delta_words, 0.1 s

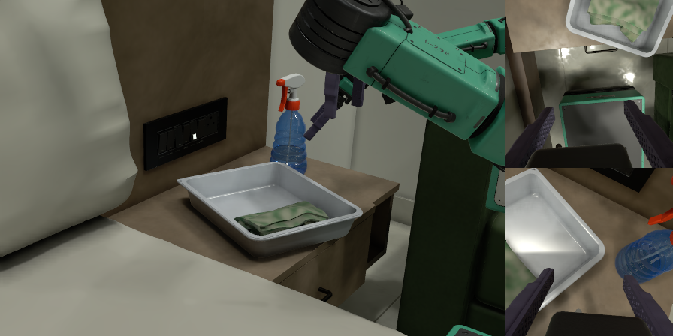R 152 461 1419, -52 83 20, 23 -9 97, 80. L 160 309 1068, 0 100 0, 57 0 82, 80. Camera 624, 2 37 93, 100 -5 0

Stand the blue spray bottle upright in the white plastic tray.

R right 11 up 11 away 42 cw 8 tipleft 5 L right 0
